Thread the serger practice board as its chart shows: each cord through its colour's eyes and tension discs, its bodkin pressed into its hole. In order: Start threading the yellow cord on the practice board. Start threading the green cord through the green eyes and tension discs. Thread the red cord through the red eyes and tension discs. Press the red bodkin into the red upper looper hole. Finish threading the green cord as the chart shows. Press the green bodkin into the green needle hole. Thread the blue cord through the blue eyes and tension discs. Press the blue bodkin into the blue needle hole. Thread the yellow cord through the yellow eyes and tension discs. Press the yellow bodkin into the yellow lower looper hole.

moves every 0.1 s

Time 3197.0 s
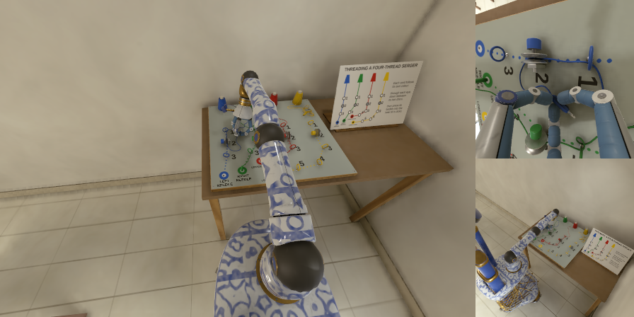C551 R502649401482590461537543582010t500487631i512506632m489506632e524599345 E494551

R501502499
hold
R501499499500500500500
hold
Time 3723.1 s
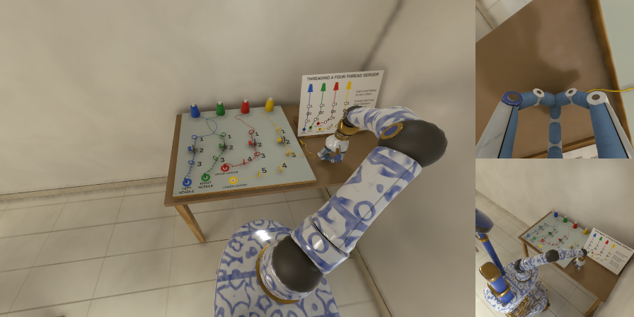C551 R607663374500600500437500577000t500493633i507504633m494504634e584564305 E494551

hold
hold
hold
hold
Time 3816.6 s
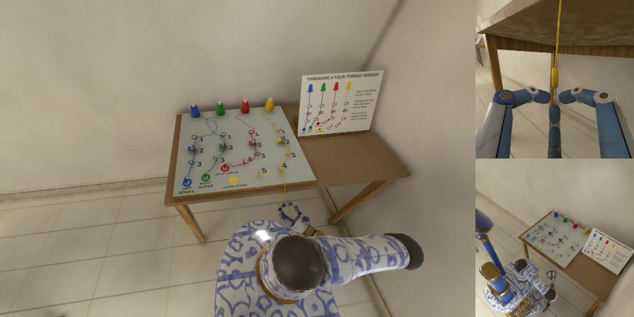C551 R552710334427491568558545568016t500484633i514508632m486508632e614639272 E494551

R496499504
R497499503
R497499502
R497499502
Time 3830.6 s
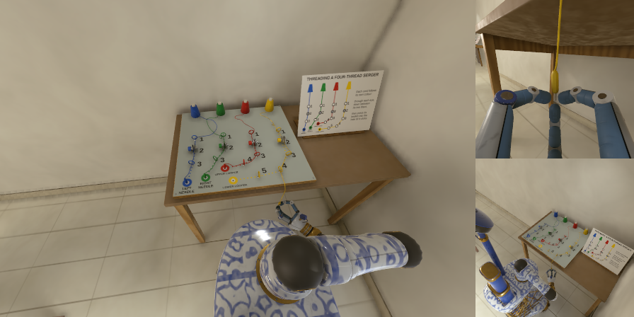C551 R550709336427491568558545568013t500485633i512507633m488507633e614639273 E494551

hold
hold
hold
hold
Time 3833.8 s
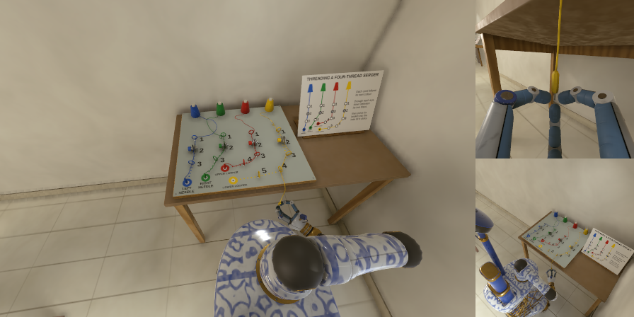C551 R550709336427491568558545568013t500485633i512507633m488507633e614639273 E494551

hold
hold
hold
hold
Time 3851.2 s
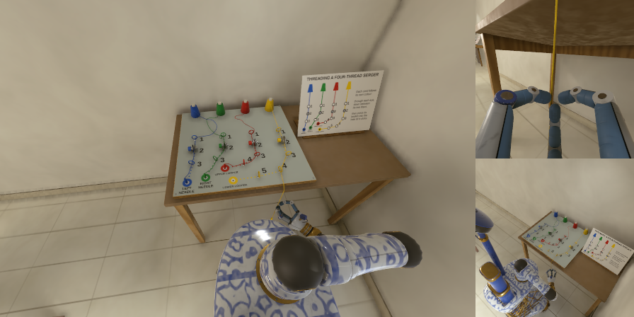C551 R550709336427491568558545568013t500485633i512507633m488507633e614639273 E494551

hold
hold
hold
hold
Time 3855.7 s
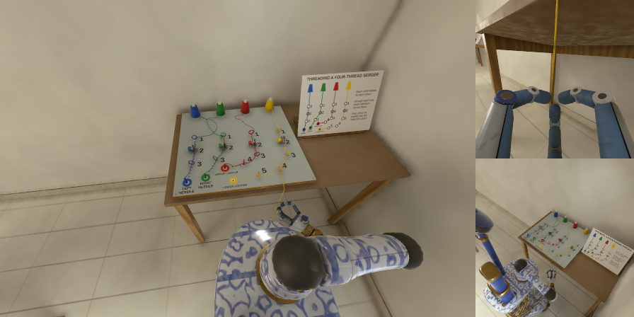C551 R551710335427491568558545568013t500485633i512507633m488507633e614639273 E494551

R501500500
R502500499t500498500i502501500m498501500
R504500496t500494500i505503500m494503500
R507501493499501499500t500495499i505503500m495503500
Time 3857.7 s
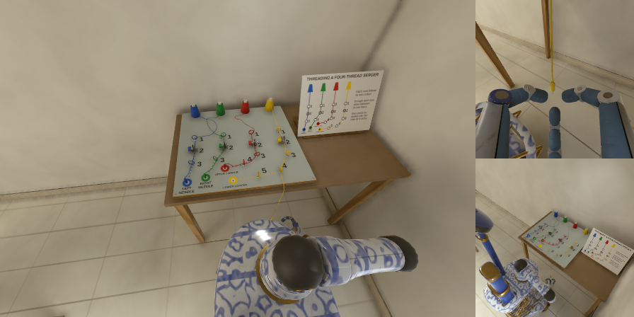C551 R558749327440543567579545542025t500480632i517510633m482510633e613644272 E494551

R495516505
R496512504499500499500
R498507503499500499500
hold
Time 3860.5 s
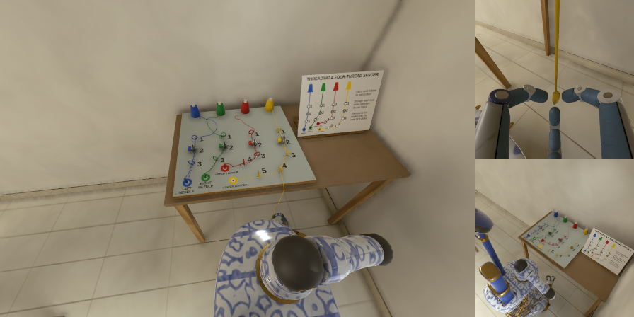C551 R549759335441545567580545540024t500480632i517510633m483510633e608655276 E494551

Rt500505500i496497500
Rt500505500i495497500m505497500
Rt500500499i498499499m501499499
Rt500501499i497499498m503499498
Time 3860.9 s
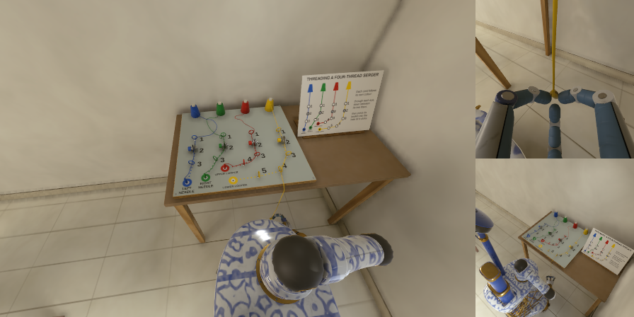C551 R549759335441545567580545540013t500486633i513507633m488507633e608655276 E494551

Rt500502499i497499498m502499498
Ri498499499
hold
hold
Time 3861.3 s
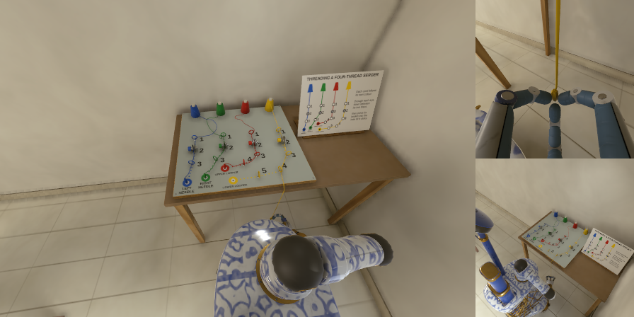C551 R549759335441545567580545540011t500486633i511508632m490506631e608655276 E494551

Rt500501499i499497499
hold
hold
hold
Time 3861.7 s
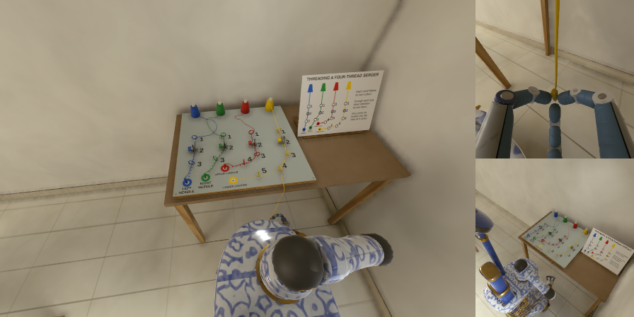C551 R549759335441545567580545540011t500486633i512507632m490506631e608655276 E494551

R501495500
R501489499
R502485498
R503484497
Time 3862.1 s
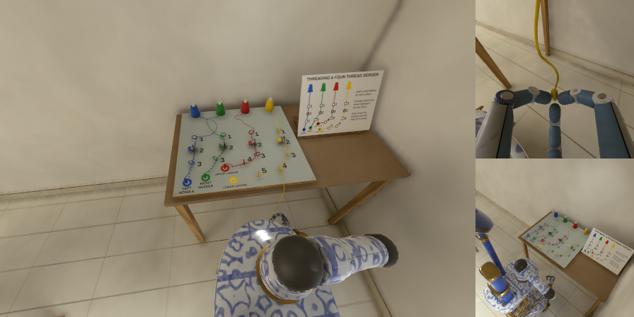C551 R549755335441545567580545540011t500486633i512507632m490506631e610651275 E494551

R503481496
R504478495499499499500
R506477494498499498500
R508476493498499499500
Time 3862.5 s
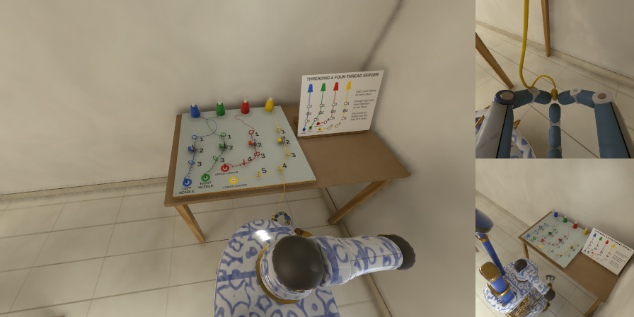C551 R551746333442548566581544540011t500486633i512507632m490506631e613642272 E494551

R509476492498498499500
R509476492498498499500
R509476493498499499500
R509476493499499498500
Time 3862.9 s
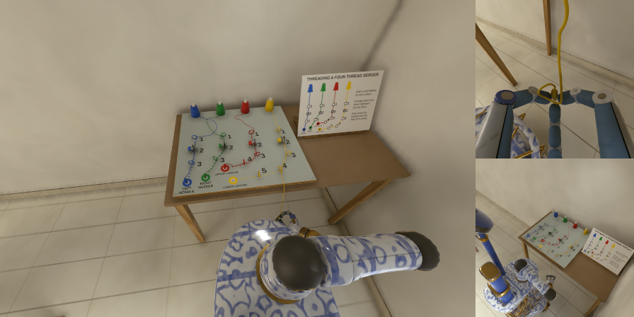C551 R555736329442551563581543540011t500486633i512507632m490506631e617629271 E494551

R509476494499498498500
R510476494498497498500
R510476495497497498500
R509475496498497498500
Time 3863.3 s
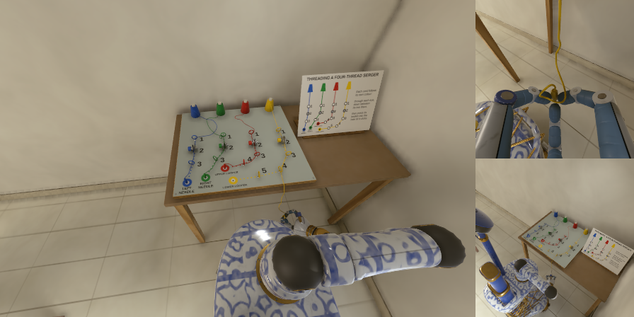C551 R559725326442556559581542541011t500486633i512507632m490506631e617614271 E494551

R508475497498496498500
R507475497497496498500
R507474497497497498500
R508474498498497497500
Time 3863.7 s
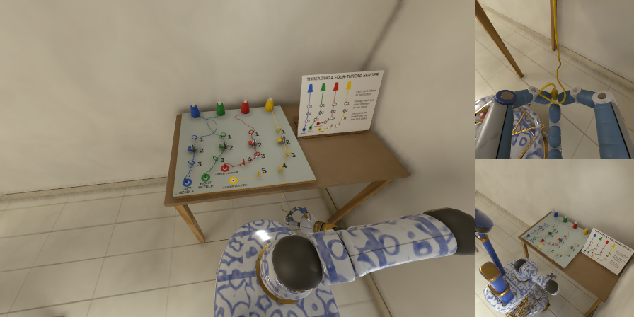C551 R563714324441560554581540543011t500486633i512507632m490506631e615598275 E494551

R508474498498497497500
R507474499498497498500
R506475499498496498500
R506474499497496497500
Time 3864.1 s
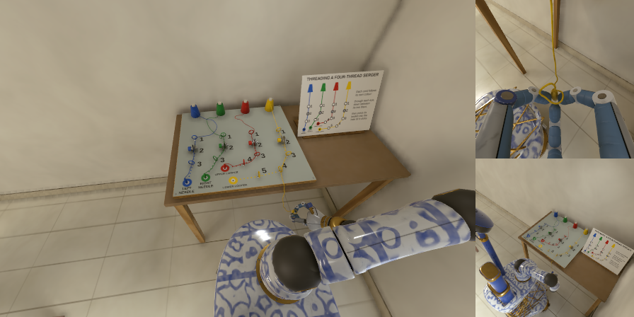C551 R566703324442565549580538546011t500486633i512507632m490506631e609583279 E494551

R507474498497496496500
R506474498497495496500
R505474499496493495500
R505474499496493494500
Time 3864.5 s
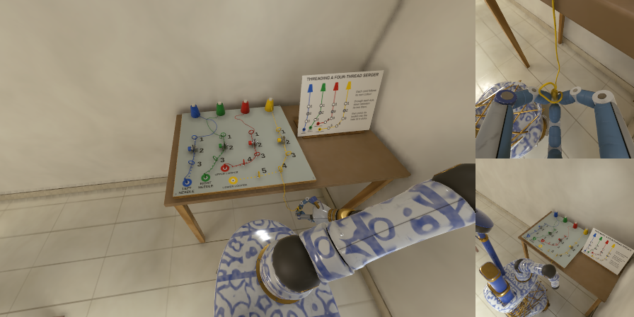C551 R569692322443571541580535550011t500486633i512507632m490506631e599567283 E494551

R505473499496493494500
R504473498496492494500
R503474499496492494500
R502473500496493494500
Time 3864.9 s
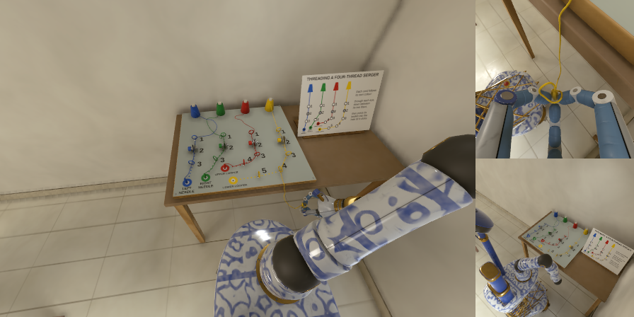C551 R571680321447579531577530556011t500486633i512507632m490506631e585554286 E494551

R501473501496493494500
R499473502496492494500
R497474503497491493500
R496476503498491493500
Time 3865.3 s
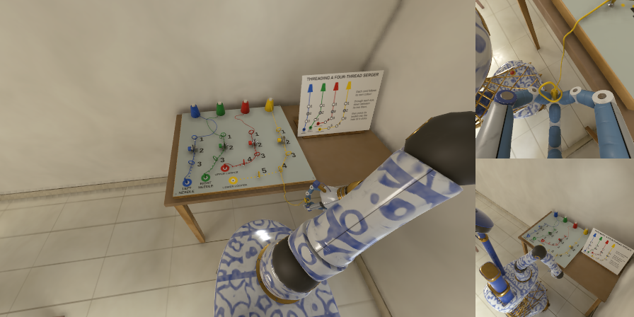C551 R571669322452586520573525564011t500486633i512507632m490506631e570544285 E494551

R497485502498494496500
hold
hold
hold
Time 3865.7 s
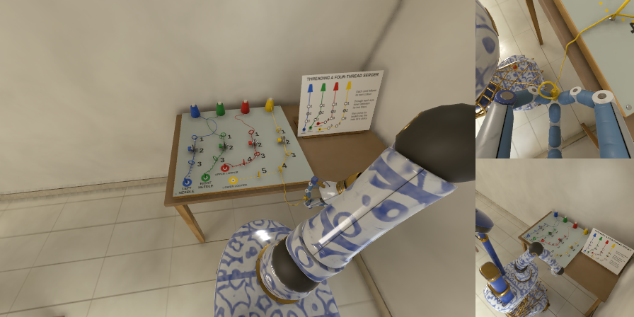C551 R570665322455588516570524567011t500486633i512507632m490506631e565541285 E494551

hold
R500498501500499500500
R497490502499495497500
R493481504499491494500
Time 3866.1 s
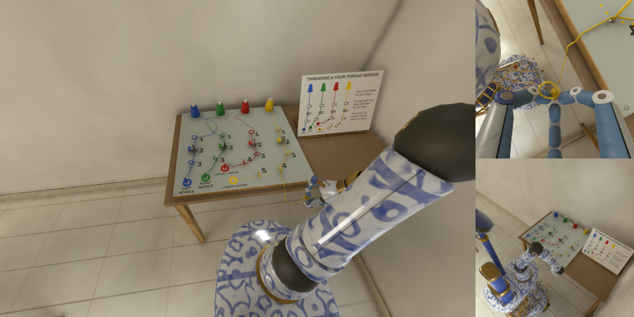C551 R570663322455588514569523569011t500486633i512507632m490506631e563540284 E494551

R489477506499489493500
R488478507498489493500
R487480507498489493500
R485482507498489493500
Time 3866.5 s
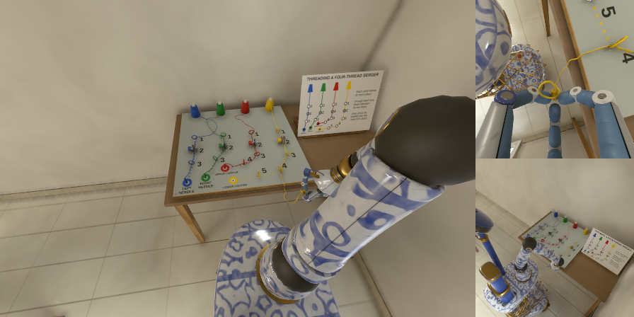C551 R565654325464593506558518579011t500486633i512507632m490506631e551536280 E494551

R483485507499489493500
R482487507500489493500
R482489507500489493500
R481491508501489493500
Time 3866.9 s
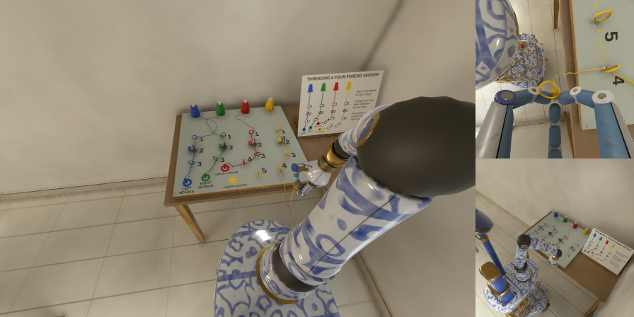C551 R558648328474597500546513588011t500486633i512507632m490506631e543534276 E494551

R481493509501488494500
R481495509501488494500
R481496510501489494500
R481496510501489494500
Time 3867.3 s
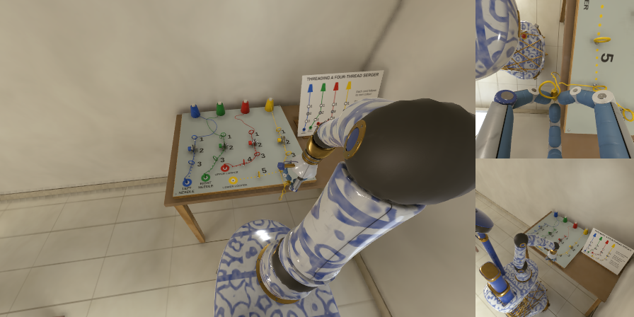C551 R550646332485599497531507595011t500486633i512507632m490506631e538533274 E494551

R482497511501489494500
R484497512502488494500
R486498513503488494500
R488498513503489494500
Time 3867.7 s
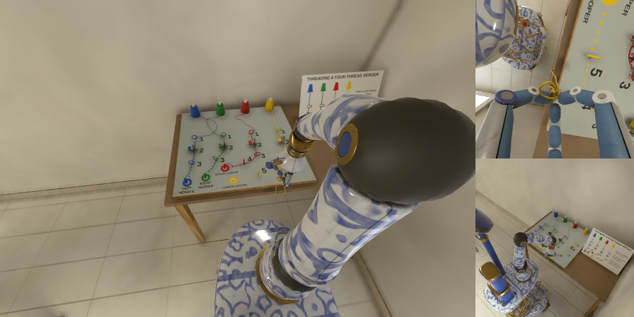C551 R544645337495600498514503599011t500486633i512507632m490506631e536533274 E494551

R489499513503489494500
R490499514504488495500
R492500514504488495500
R493500514503489494500
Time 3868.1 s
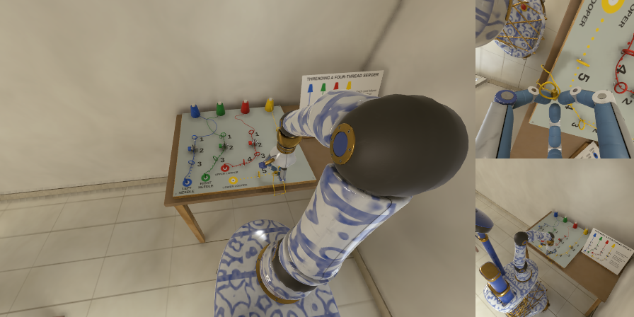C551 R540644343503600503496497600011t500486633i512507632m490506631e536533276 E494551

R493501516504489494500
R495501517504488495500
R496502518504488496500
R497503519505489496500
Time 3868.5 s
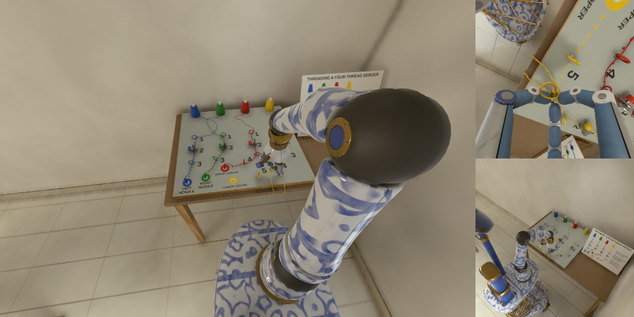C551 R538645351510599509478493597011t500486633i512507632m490506631e536534281 E494551

R498503518505490496500
R500503516504491496500
R500503514504492497500
R500502512503493497500
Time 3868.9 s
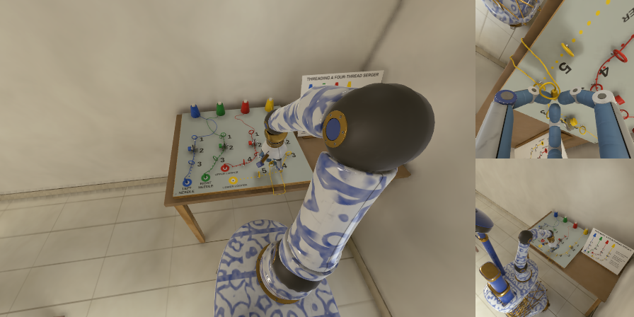C551 R538647358514598517464489593011t500486633i512507632m490506631e537535285 E494551

R500500507502496498500
R500500502
hold
hold
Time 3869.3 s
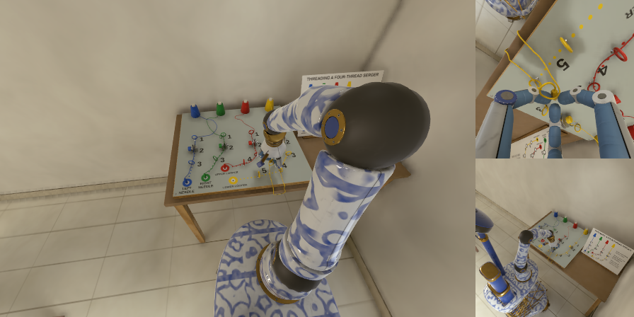C551 R538647360515597519461488591011t500486633i512507632m490506631e537535286 E494551

hold
R501501503502497499500
R502503506504494498500
R503504508505492497500
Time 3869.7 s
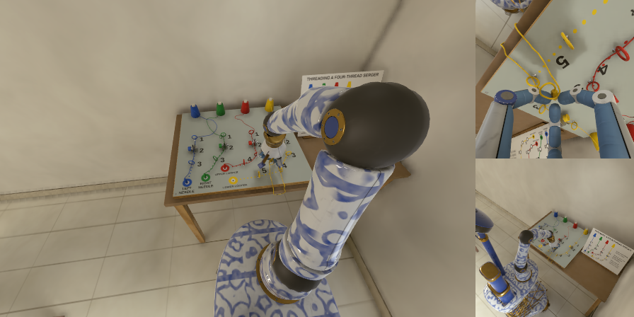C551 R538648362516596524455486588011t500486633i512507632m490506631e537535286 E494551

R504505510506491497500
R504505511507490496500
R504505512507490496500
R504506512507490496500
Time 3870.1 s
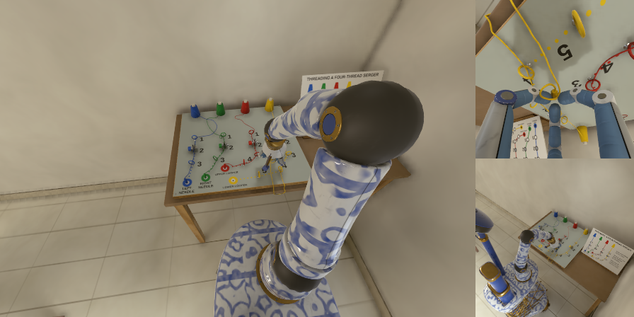C551 R540650368516592535441481579011t500486633i512507632m490506631e537536287 E494551

R505507512508490496500
R504507512508489497500
R504507513508490497500
R504506511507492498500
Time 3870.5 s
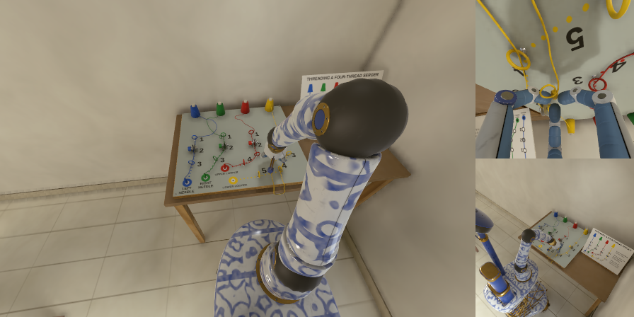C551 R542653374514587548429475566011t500486633i512507632m490506631e536537291 E494551

R502505507505493499500e496502506
R503504506504494499500e498502506
R503507504504495498500e502503507
R502510503504494498500e515505508
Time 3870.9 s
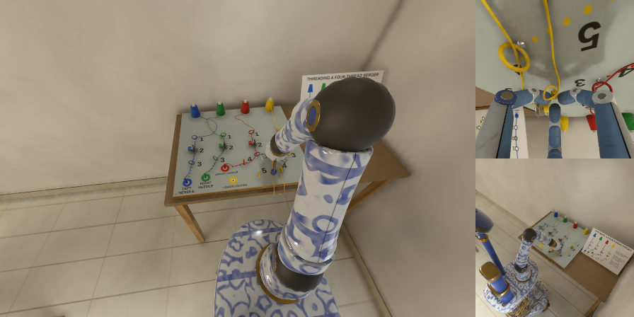C551 R543656376511584554423474558011t500486633i512507632m490506631e535538294 E494551

R502510504505493499500e526506509
R501508504504495500500e524506509
R499507502503498500500
R499507500502500500500
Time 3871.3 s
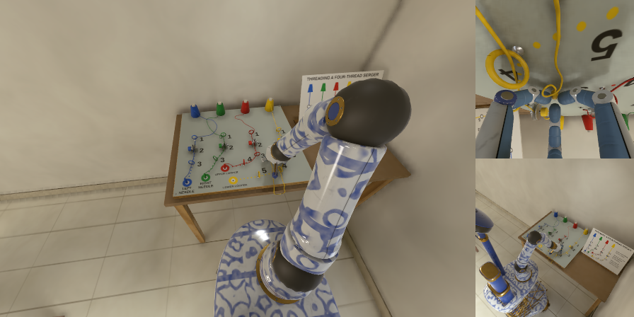C551 R543660377509581558420471552011t500486633i512507632m490506631e544541298 E494551

R500505500
R500503500
hold
hold
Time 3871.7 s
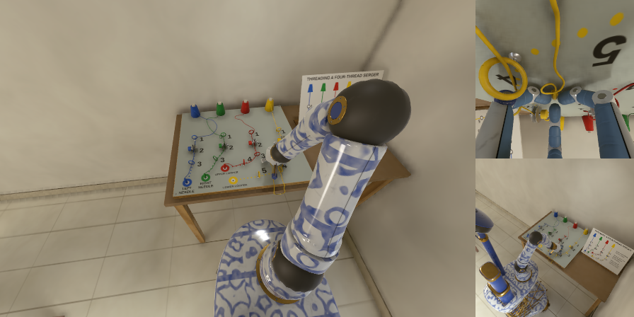C551 R543662377509581559420471552011t500486633i512507632m490506631e546541299 E494551

hold
hold
R500500500
R500501500
hold
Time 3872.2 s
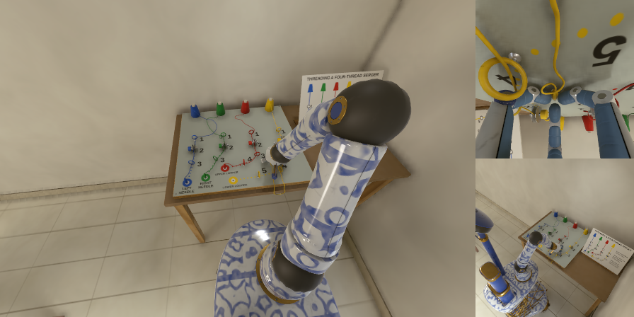C551 R543662377509581559420471552011t500486633i512507632m490506631e546542299 E494551

R500501500
R500501500
R500502500
hold
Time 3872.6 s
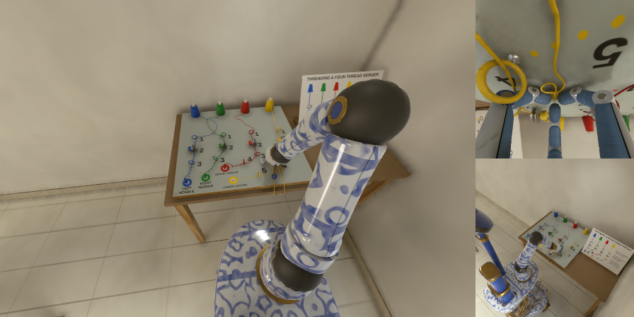C551 R543662377509581559420471552011t500486633i512507632m490506631e546542300 E494551

hold
hold
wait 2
R500501500
hold
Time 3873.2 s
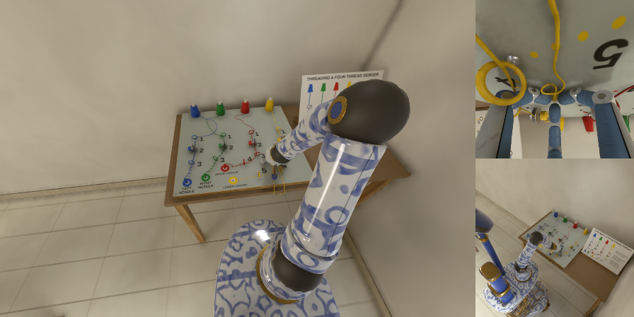C551 R543662377509581559420471552011t500486632i512507632m490506631e546542300 E494551

hold
hold
R500500500
hold
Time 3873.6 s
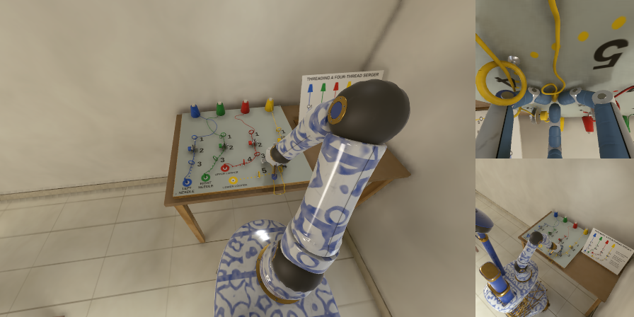C551 R543662377509581558420471552011t500486632i512507632m490506631e546542300 E494551

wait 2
Ri499499499
Rt500501500i500499500
Rt500499500i501500500m499500500
hold
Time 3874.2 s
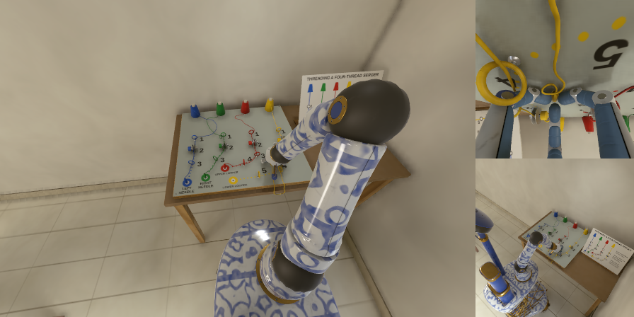C551 R543662377509581558420471552011t500486632i512507632m489506631e546542300 E494551

hold
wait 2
Ri501501500
Rt500499500
hold
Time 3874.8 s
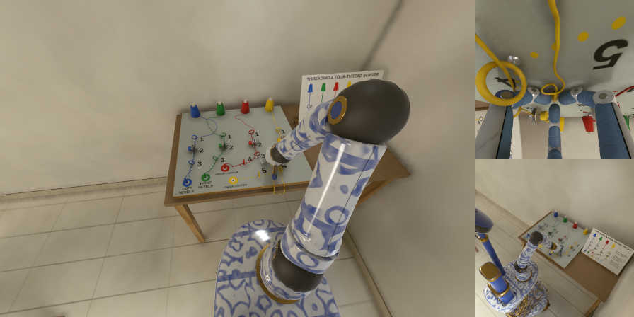C551 R543662377509581558420471552012t500486632i512508632m489506631e546542300 E494551

Rt500498501
hold
hold
Rt500497501i502501500m498501500
Rt500496501
Ri501500500
hold
Rt500497501
hold
hold
R500500500
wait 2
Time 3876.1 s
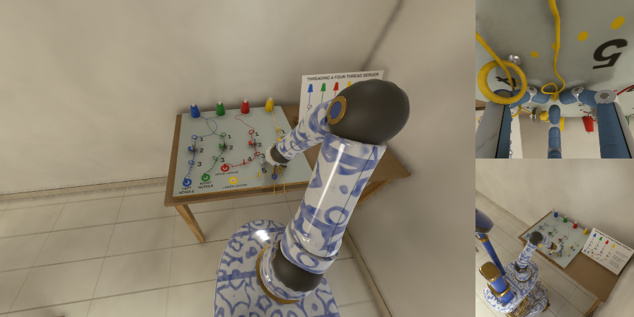C551 R543662377509581558420471552017t500482633i514508632m487507631e546542300 E494551

Rt500499501
R500500500
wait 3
Rt500498500i502501500m498501500
hold
Rm499501500
hold
Rt500498501
hold
hold
Rt500495501i502501501m497502501
hold
Rt500495501m497502501
Rt500496501m498501501
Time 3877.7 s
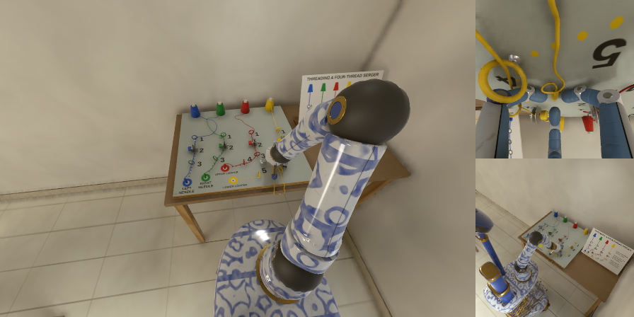C551 R543662377509581558420471552025t500478632i517510633m483510632e546542300 E494551

Ri501500500
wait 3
Rt500498502
Re512503500
Re520504500
Re522505500
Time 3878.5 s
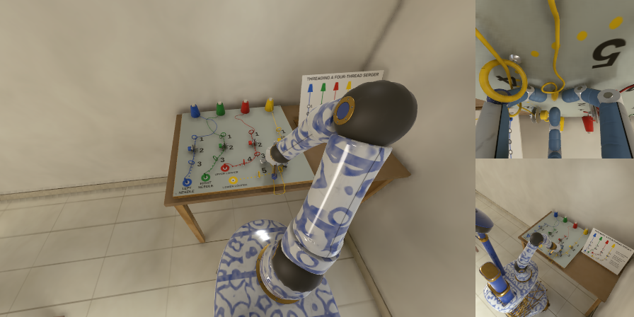C551 R543662377509581558420472552026t500478633i518510633m482510632e549542299 E494551

Re523506500
Re524507500
Rt500499501e525508501
R501500501500500501500
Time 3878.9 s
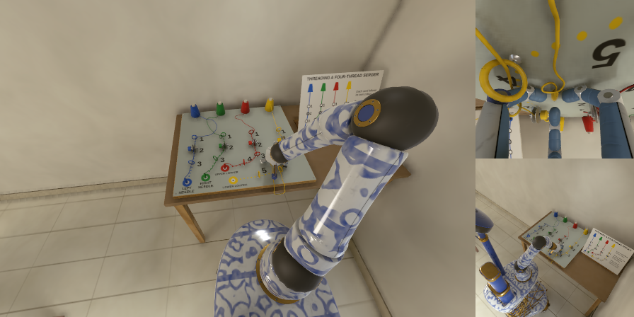C551 R543662377509581558420472552026t500478633i518510633m482510632e558544299 E494551

R501498501498500501500
R501497500495500501500e489495497
R501493500493500501500t500501500
R501489502492500501500t500501499
